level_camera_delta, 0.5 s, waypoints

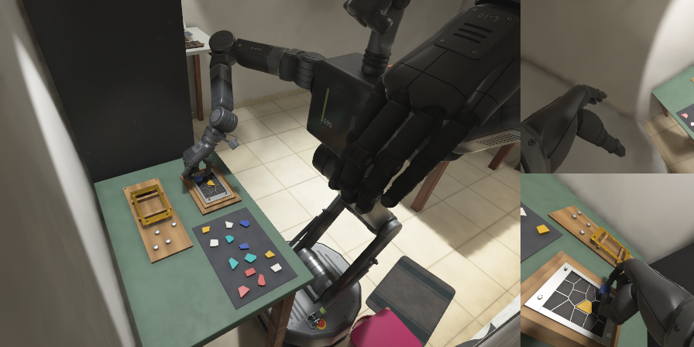R -170 717 795, -3 100 -2, -84 -3 -55, 8, tips 18 31 107, 18 62 108, 6 45 65, -10 41 58, -22 41 52. L 133 178 231, 0 100 0, 85 0 52, 96, tips 15 12 123, 21 -106 124, 4 -106 125, -13 -107 122, -28 -104 102. Base. Camera 756, 4 65 76, 100 -6 0

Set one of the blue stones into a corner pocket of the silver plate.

R490513526500502500492t499503499i501495498m500500500r500500500l500500500 L500500500 B500500500
